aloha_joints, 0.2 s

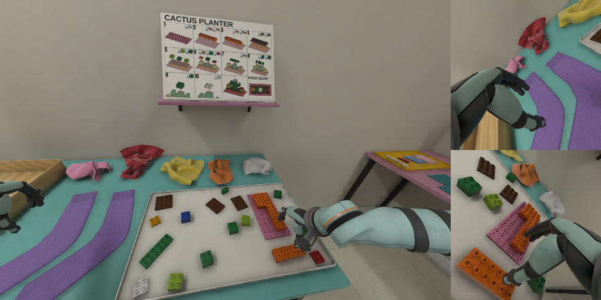R joints 46 103 -45 143 67 -67 96, 423 -306 64, 0 0 -100, 100 -4 0, 73, tips 13 -3 104, 17 82 105, 3 82 105. L joints 137 98 -122 119 -120 64 -140, 526 336 184, 0 0 -100, -100 -8 0, 53, tips 13 -6 104, 18 -72 106, 3 -72 105. Torso joints 166. Base. Head -15 18. Camera 212 -24 504, 83 -24 -51, -25 -97 6
[2.393, 1.711, -2.132, 2.081, -2.091, 1.109, -2.447, 0.66, 0.013, -0.006, 0.104, 0.018, -0.072, 0.106, 0.003, -0.072, 0.105, 0.795, 1.800, -0.787, 2.497, 1.169, -1.177, 1.676, 0.90, 0.013, -0.003, 0.104, 0.017, 0.082, 0.105, 0.003, 0.082, 0.105, 0.166, 0.000, 0.000, 0.000, -0.257, 0.310]

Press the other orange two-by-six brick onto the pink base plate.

[2.401, 1.724, -2.131, 2.095, -2.099, 1.118, -2.448, 0.66, 0.013, -0.007, 0.105, 0.018, -0.072, 0.106, 0.003, -0.072, 0.105, 0.790, 1.813, -0.786, 2.509, 1.161, -1.170, 1.685, 0.91, 0.013, -0.003, 0.104, 0.017, 0.082, 0.105, 0.003, 0.083, 0.105, 0.166, -0.023, 0.000, 0.000, -0.257, 0.311]
